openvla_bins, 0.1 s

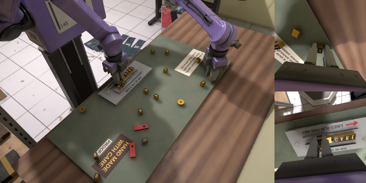R -79 -52 891, 8 65 76, 62 -63 47, 13. L 317 -69 884, 8 65 76, 18 74 -65, 22. Camera 687, -8 -64 -76

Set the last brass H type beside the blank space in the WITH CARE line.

128 128 128 128 128 128 76 128 128 128 128 128 128 16
